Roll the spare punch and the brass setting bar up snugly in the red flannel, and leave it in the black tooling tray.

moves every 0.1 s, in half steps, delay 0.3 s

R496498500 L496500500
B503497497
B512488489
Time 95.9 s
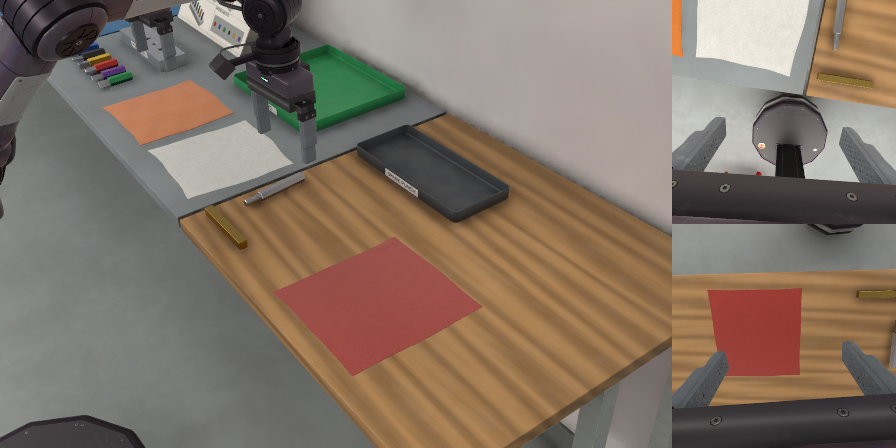C536 R474648507500600500439500580110e419570454 L409648593500600500561500420110e334576602

B523476478
B531467470
B535462466
B536462466
L492494498 B530468471
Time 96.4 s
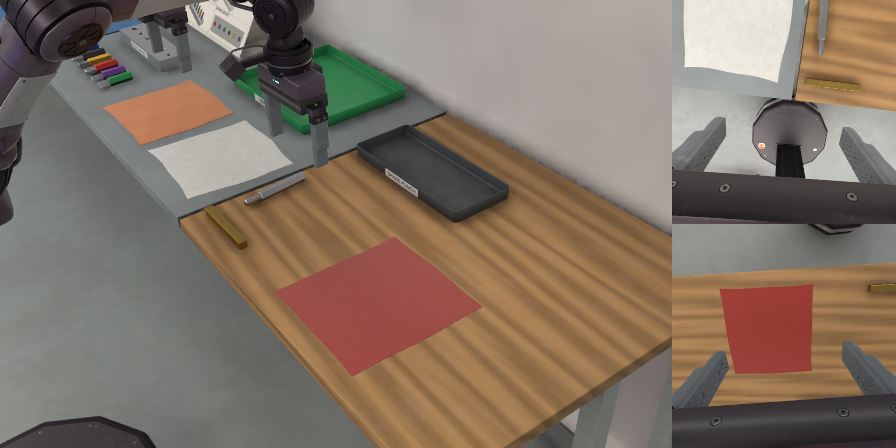C536 R485647497500600500444501583110e429571447 L425648587500600500556500417110e353576599

B521478480
B509490491
hold
hold
hold
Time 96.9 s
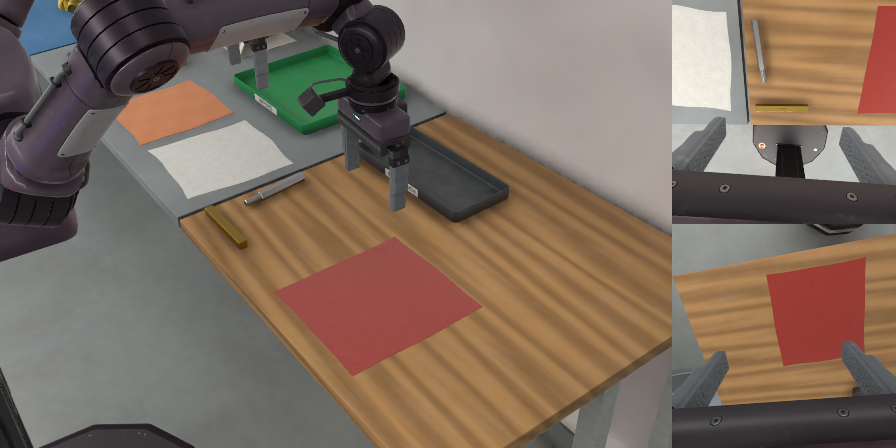C536 R506648477499600501452499588110e442570432 L454648571499600501548501412110e380576593

hold
hold
hold
hold
hold
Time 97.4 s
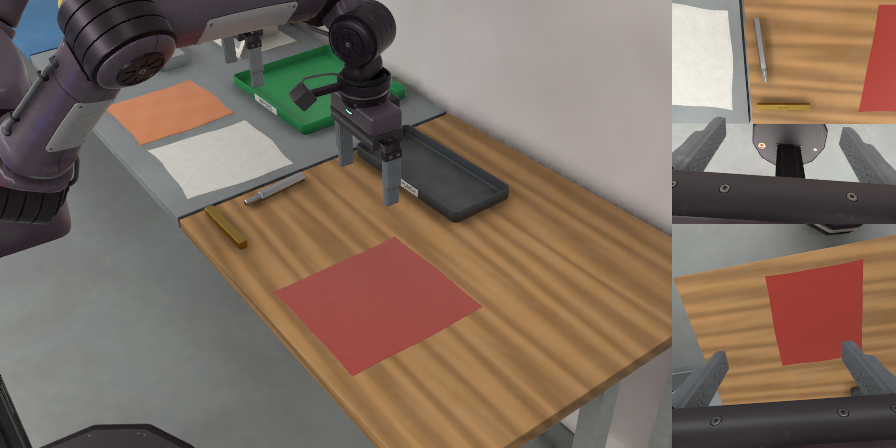C536 R505648478500600500452500588110e442571433 L453648573499600500548500412110e380576592

hold
R474534502511482491460 L499526508500498500460e504504500
R454568503523462481460 L501554516500496500460e502504504
R442578504529456476460 L499562516500494500460e503508508
R438574506531456476500 L497560516500494498460e507518514
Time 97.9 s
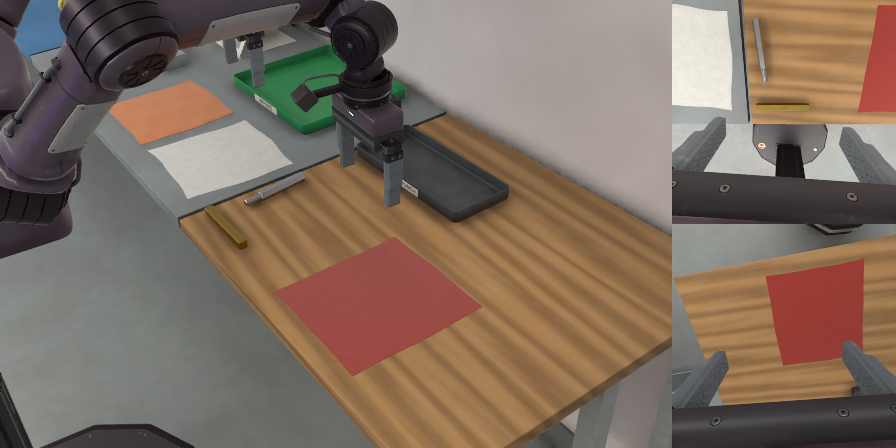C536 R503651478502600503447499585110e442572427 L453650574500600500549500413110e380576592

R440570508529458478460 L497560520500494498460
R446566509525462480460 L499556522500494500466
R455552511519468485466 L499544518500496500500
R465538510513476489500e487596461 L499532512
R472530508509480491500e487554481 L497522508500498498500
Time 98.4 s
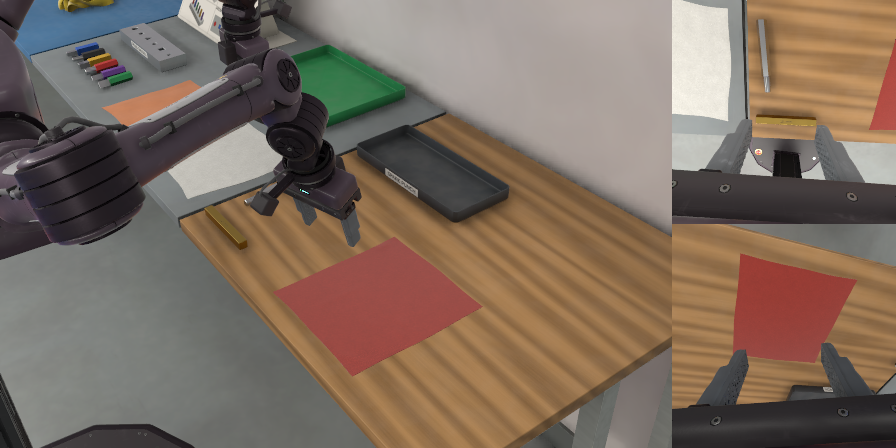C536 R488671479516593533417494556070e435600395 L453667578499600500553500415046e381581596

R472528508507482492500e481510489 L497522508
R470526506505482492500e475478490 L497522508500498500500
R465534512505478492500e486488495 L497528510500498500500
R450552535499464490500e522544507 L499544514500496500500
R447556551493456490500e551622517 L501552516500494500500e513536515
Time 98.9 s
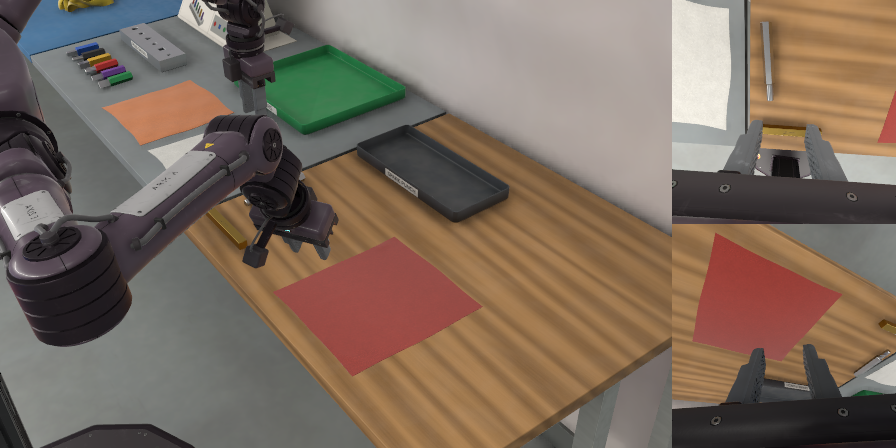C536 R481681482516588545407498537036e430611388 L453674581500600500555500417040e382585599

R461544547490466495500e554664533 L501542514e511536515
R474522540490478497500 L499528510500498498500e507528514
R476518532488482499500 L497522508500498498500e505526512
R476516534486482497500e550566561 L495520508500498500500
R476516536486482497500e552528559 L497522508500498500500
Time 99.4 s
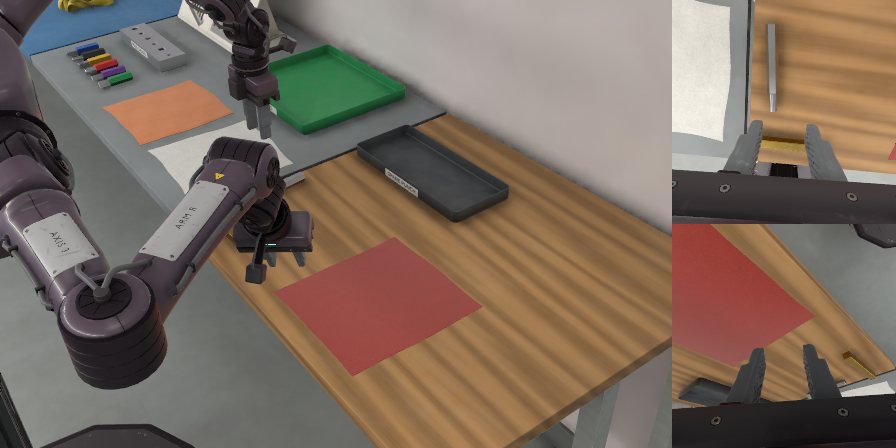C536 R470693493508589545400505508036e439637394 L454686584500600500558500418040e384592603

R478518539486480497500e556498561 L499526508500498500500
R479520541484478499500e558484560 L499530508500498500500
R477520542484480497500e556474567 L499528510500496498500e506528508
R475522544482478497500e557468575 L497530512
R468526556478470497500e563460604 L497538514500496500500
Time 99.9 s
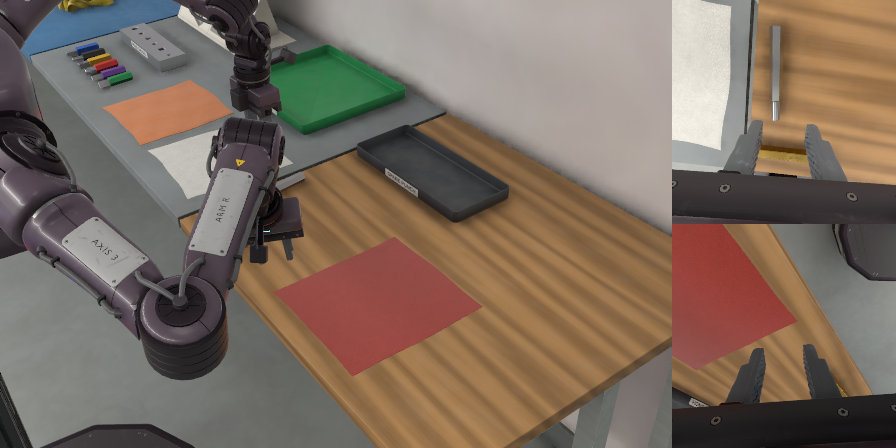C536 R465698503502594533401506488036e453643410 L454693586500600500559500420040e386597604

R462534571474464496500e563456640 L499550516500496500500e513544509
R459540581470458494500e551452669 L499558518500496500500e511554511
R455542585466456494500e530442686 L497560522500494500500e507548510
R468528558476468496500e509454638 L497542514e504534506
R485510523e500480556 Le504520502
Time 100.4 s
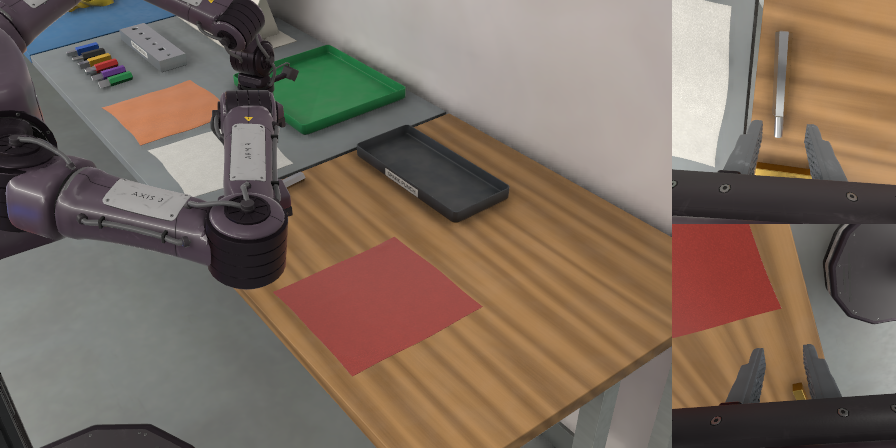C536 R455708523499600508412503453036e468632442 L454707591499600500563500422040e387607607

R494500498500498500500 L498498496
hold
hold
hold
hold
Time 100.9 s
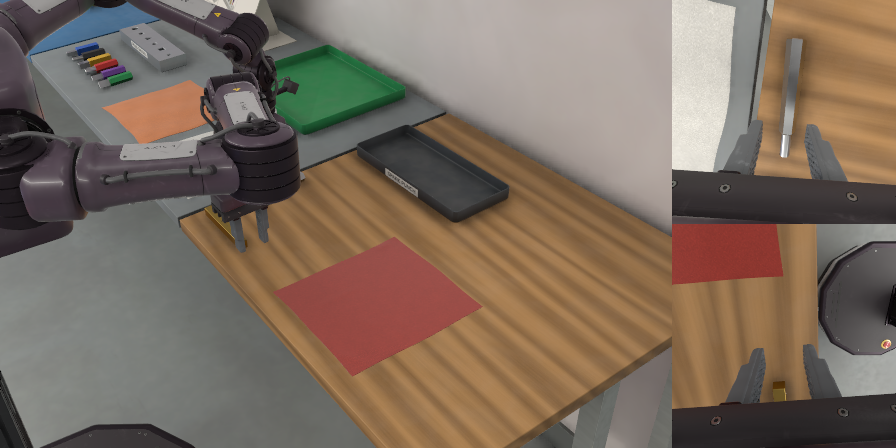C536 R452711528500600500417500445036e469626459 L454711592500600500564500423040e387612609

R496498502
hold
hold
hold
L517532509
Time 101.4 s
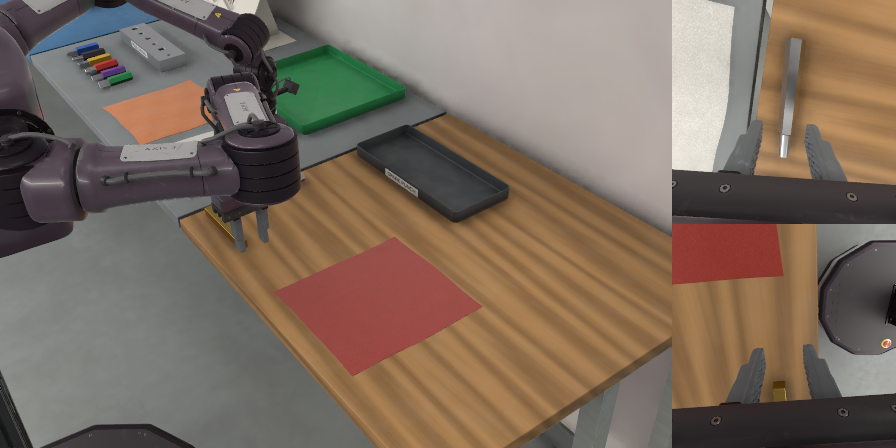C536 R452711528500600500417500445036e469626460 L454711592500600500564500423040e387612609

L533564516e535558480
L525566510e529558482
L508552503e519536485
R498498498 L498532500e510524493
L496518498e508514495
Le506510494
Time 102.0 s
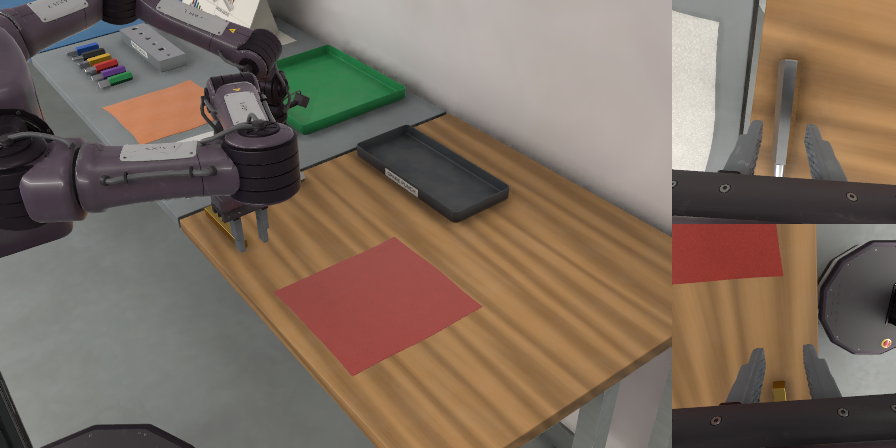C536 R452711529500600500417500445036e469626460 L459723595499600500564500423040e393621605

L498502498
hold
hold
L498502498500500500460
hold
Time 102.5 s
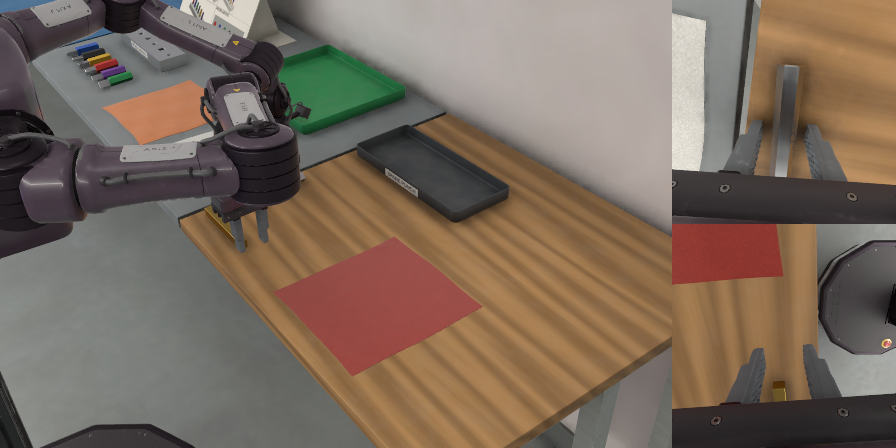C536 R452711528500600500417500445036e469626460 L459726595500600500564500423040e393623605

hold
hold
hold
hold
L498498500
L498480500
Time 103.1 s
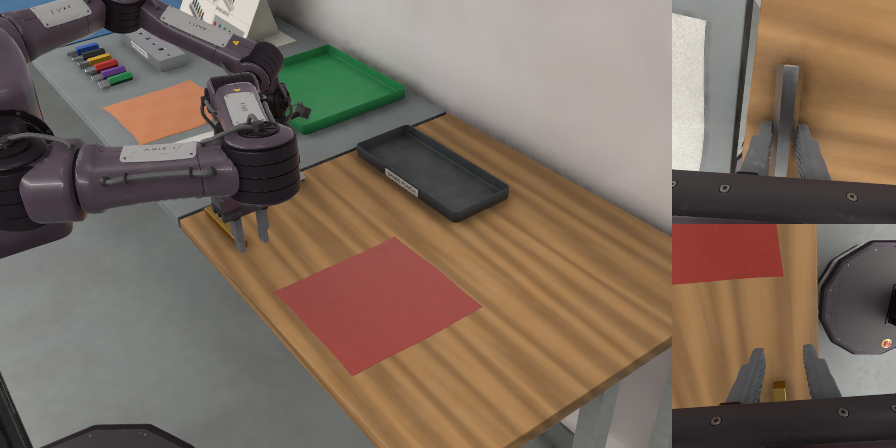C536 R452711528500600500417500445036e469626460 L459726595500600500564500423021e393623605

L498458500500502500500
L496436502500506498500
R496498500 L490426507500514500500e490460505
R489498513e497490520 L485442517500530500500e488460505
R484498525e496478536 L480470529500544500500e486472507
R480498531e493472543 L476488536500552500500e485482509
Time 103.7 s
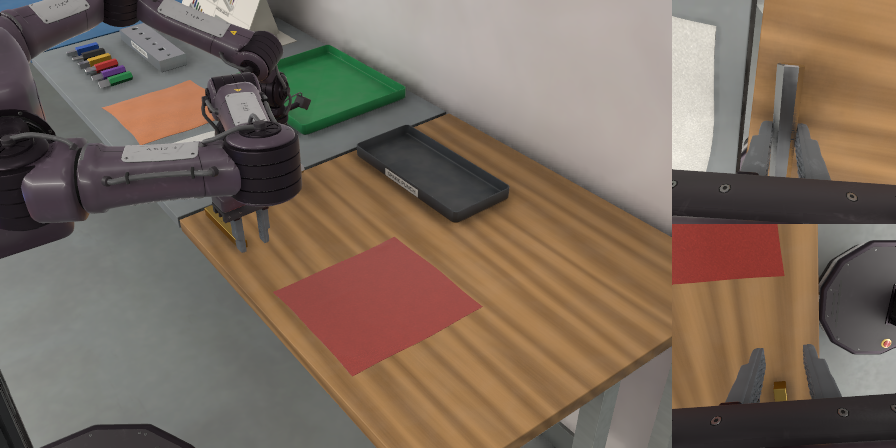C536 R452711529500600500417500445036e469626460 L459717596501600500561500421021e390616607

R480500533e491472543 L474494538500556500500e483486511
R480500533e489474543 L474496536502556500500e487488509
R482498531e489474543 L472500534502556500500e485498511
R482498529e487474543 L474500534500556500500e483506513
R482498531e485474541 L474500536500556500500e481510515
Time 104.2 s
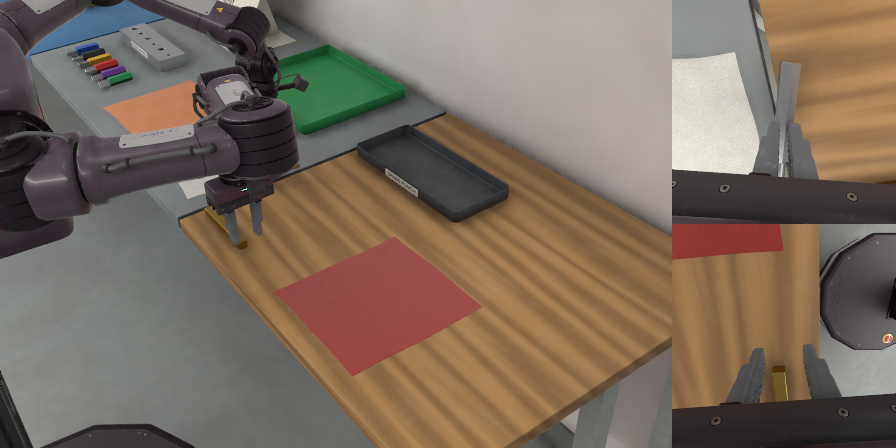C536 R448711536500600500417500445036e467619470 L453711604500600500520500402000e384610611

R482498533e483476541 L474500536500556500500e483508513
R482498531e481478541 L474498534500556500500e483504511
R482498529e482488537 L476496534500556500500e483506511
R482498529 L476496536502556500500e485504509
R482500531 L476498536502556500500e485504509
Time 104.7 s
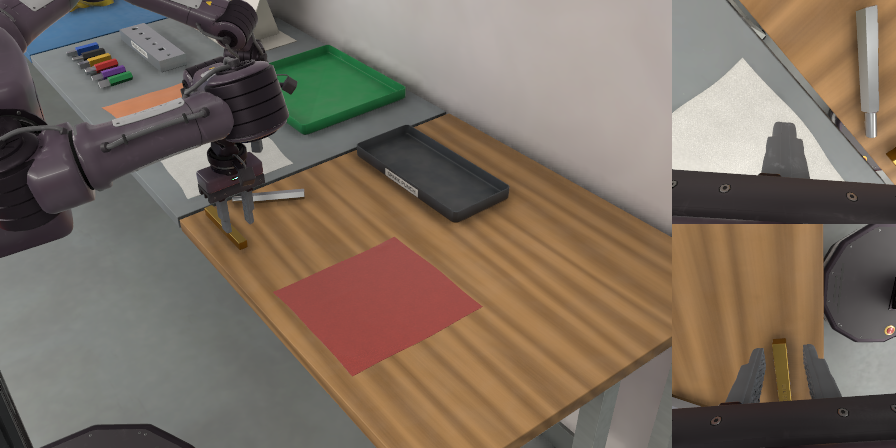C536 R443711545500600500417500445036e463612482 L446711614500600500467500406000e377611616

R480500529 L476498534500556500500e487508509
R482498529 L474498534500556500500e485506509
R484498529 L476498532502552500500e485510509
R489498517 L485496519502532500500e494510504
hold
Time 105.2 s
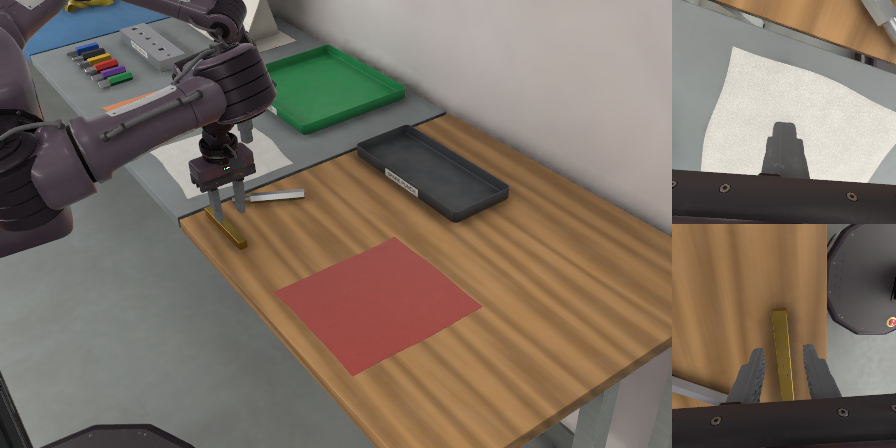C536 R438711554500600500417500445036e458612490 L440711625500600499424500436000e370611619

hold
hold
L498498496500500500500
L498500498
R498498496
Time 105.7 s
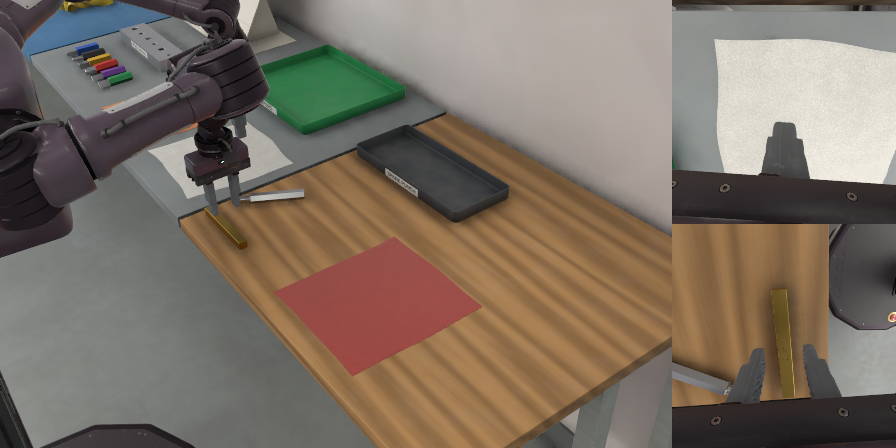C536 R437711558500600500417500445036e457612492 L438711628500600500412500452000e369612620

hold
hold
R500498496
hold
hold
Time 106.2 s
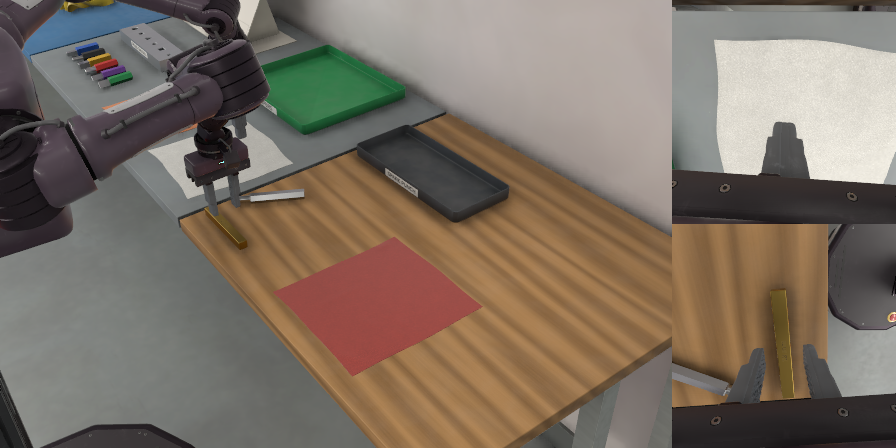C536 R437711557500600500417500445036e457612492 L438711628500600500412500452000e369612620

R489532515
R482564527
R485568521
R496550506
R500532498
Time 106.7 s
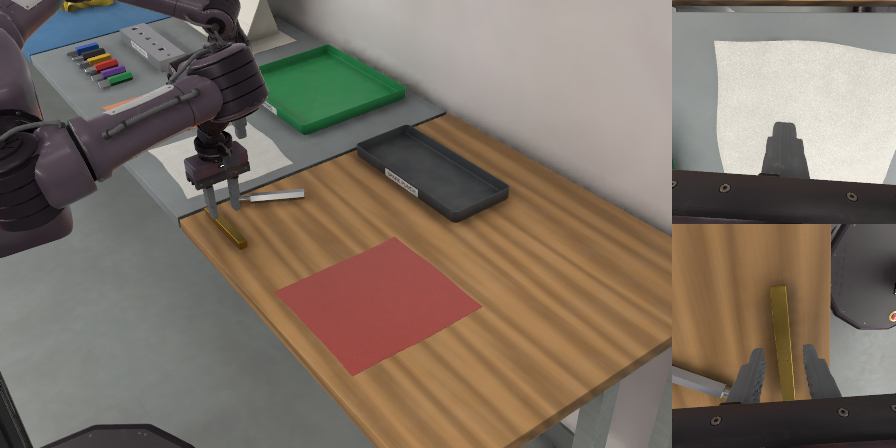C536 R435718560500600500417500445036e455617497 L438711628500600500412500452000e369612620

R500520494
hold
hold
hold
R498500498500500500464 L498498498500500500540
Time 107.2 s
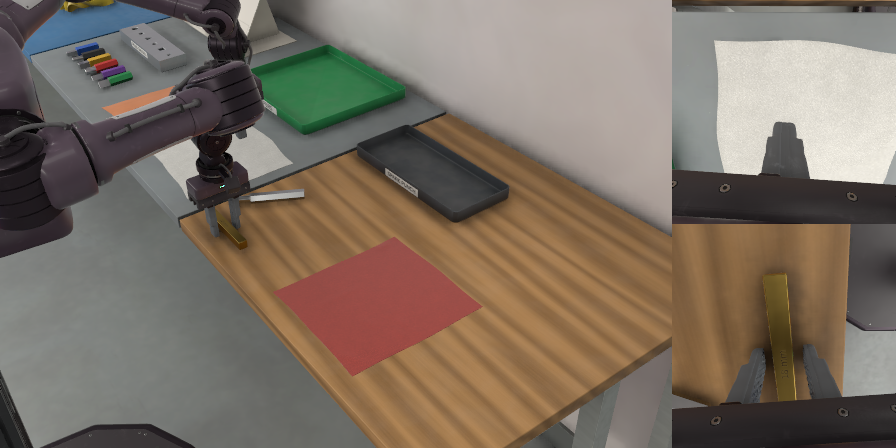C536 R434726561500600500417500445036e454623499 L438711628500600500412500452000e369612620

hold
hold
hold
hold
hold
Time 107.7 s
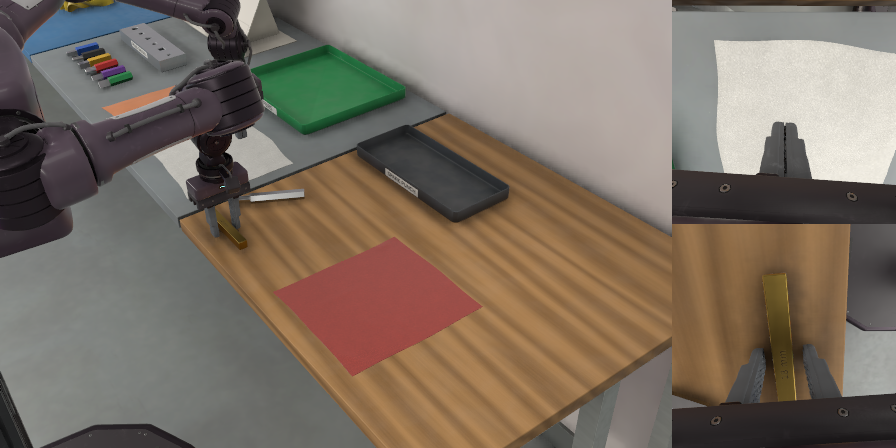C536 R434726561500600500417500445032e454623499 L438711628500600500412500452015e369612620

hold
hold
R500490496
R500470498
R500446498e502464494
R500428494
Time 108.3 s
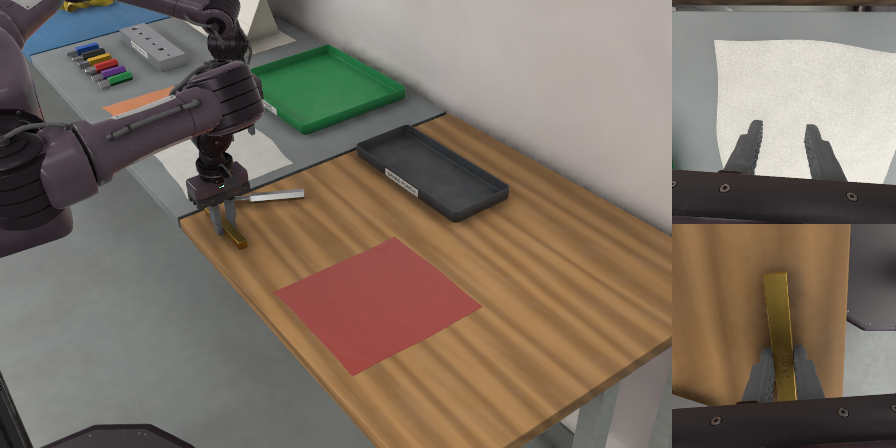C536 R434726561500600500417500445018e454622499 L438711628500600500412500452040e369612620

R509434477 L503496480500486500500
R523456452 L515498449500462500500
R538478431 L523500424502446500500
R543490423 L525498418500440500500
R541496421 L523498420500440500500
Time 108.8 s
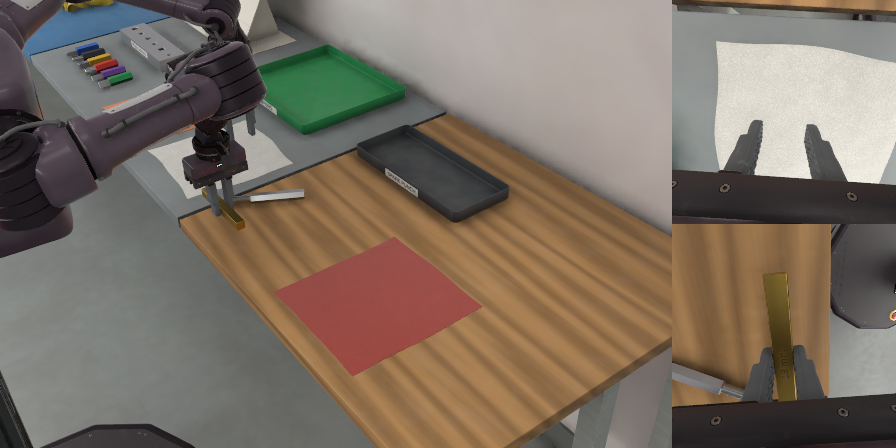C536 R437712557500600500417500445018e458613492 L439711624500600500420500440040e370613620

R539496421500502500500e524490430 L521498422500440500500e539510481
R539496423e519488429 L523498422500440500500e541508479
R539496423e515492427 L523498422500440500500e546496473
R539498421e511494425 L523500420498440500500e546496471
R541496421e507496425 L525498420498438500500e544494467
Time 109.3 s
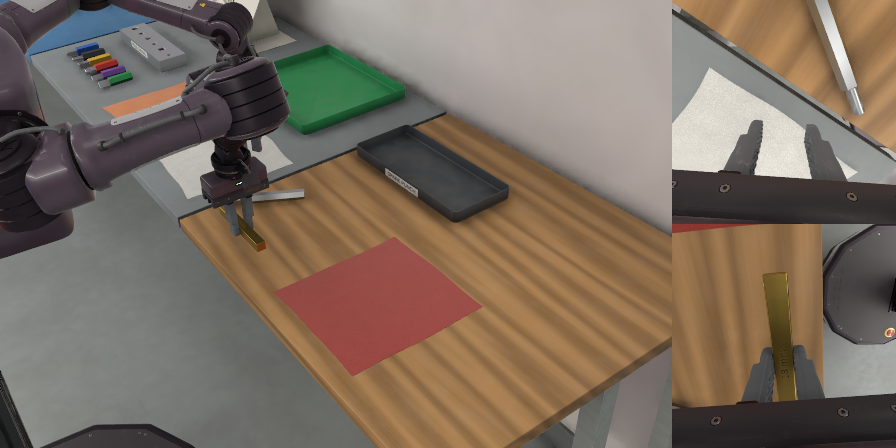C536 R449711536500600500416500445018e466610471 L446711602500600501464501407040e378616616

R530496440e504498444 L516498439500452500500e534498472
R512496471500502500500e500500476 L506498472
hold
hold
hold
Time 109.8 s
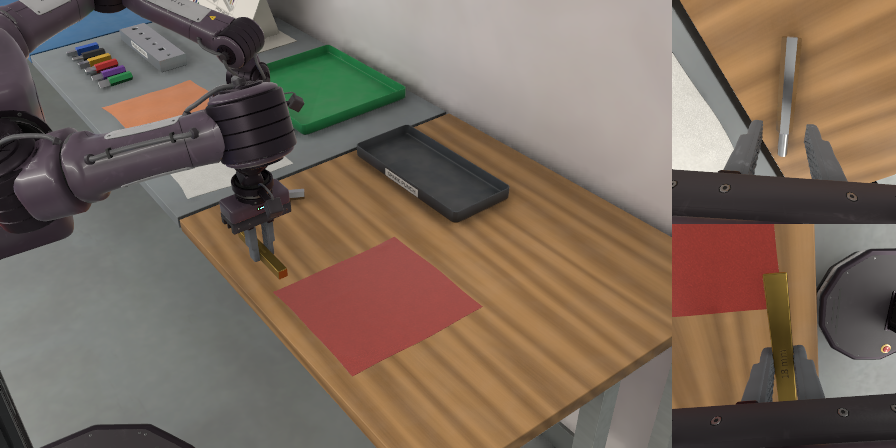C536 R458711519500600501416500446018e468609454 L452711585500600501508501400040e387615610

hold
L498496498
L498496496
L498496496500498500500
hold
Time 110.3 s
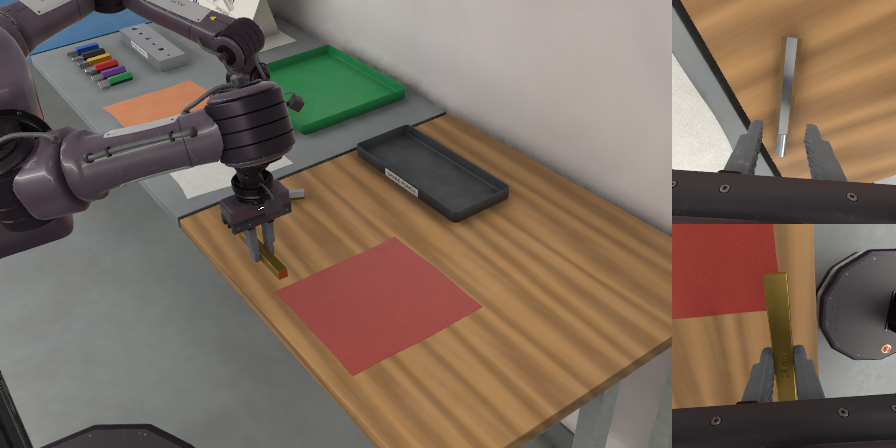C536 R457711520500600500416500446018e468609454 L452711586500600500508500400040e386615610

hold
L518532503500502498500
L536564506500504498500
L526568504
R500498498 L508550499
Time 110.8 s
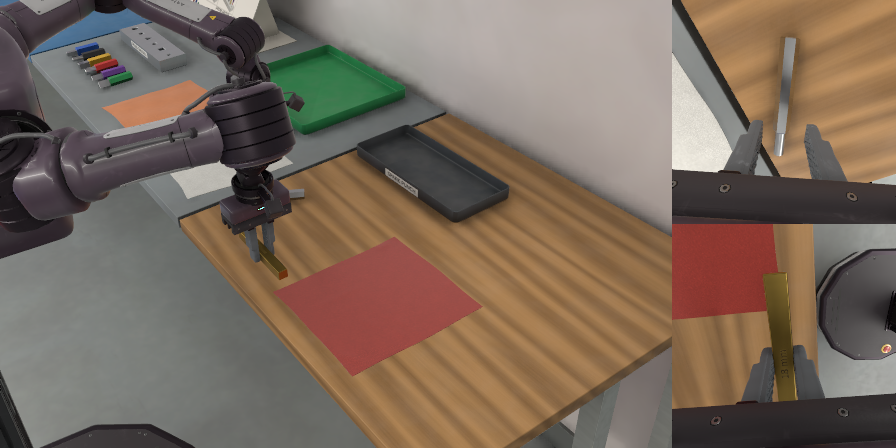C536 R457711520500600500416500446018e468609454 L453713586500600500508500400040e388616609

L498532498
L496520500
L496508500
hold
hold
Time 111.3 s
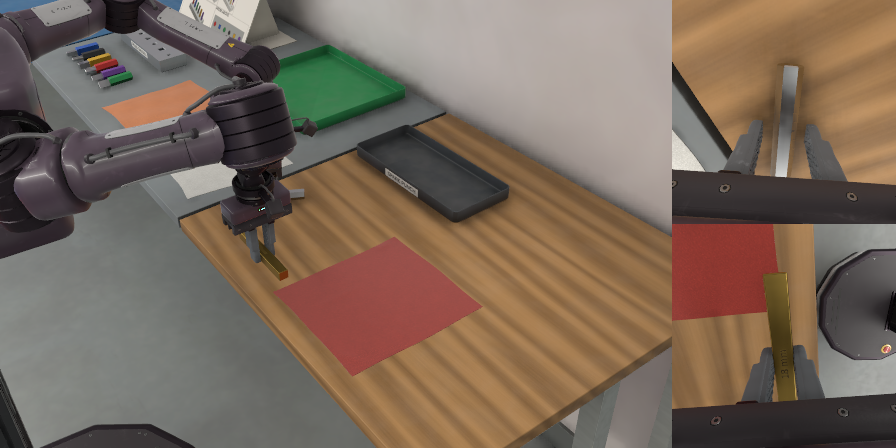C536 R457711520500600500416500446018e468609454 L457726587500600500507500400040e392624606

hold
L498500498500500500460
hold
hold
R498496500
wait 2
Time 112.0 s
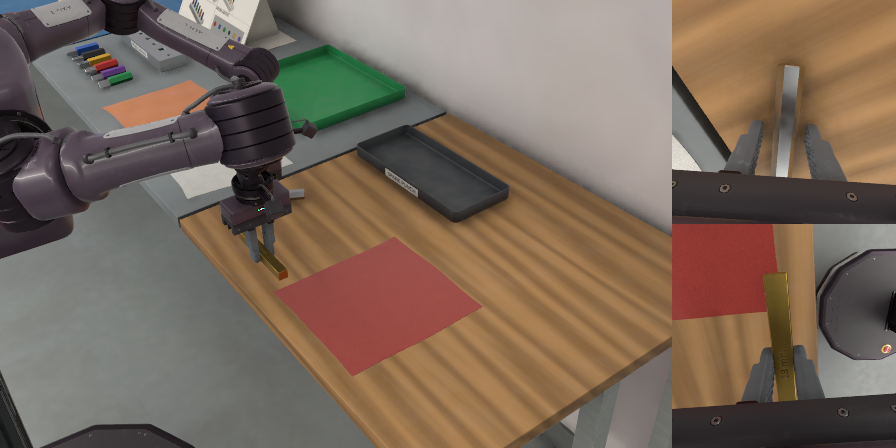C536 R457711520500600500416500446018e468609454 L457726587500600500507500400040e392624606

L496500500
hold
L496496500
L496480500e502486498
L498456500e500472500
L498434496500504500500
L491426489500512500500
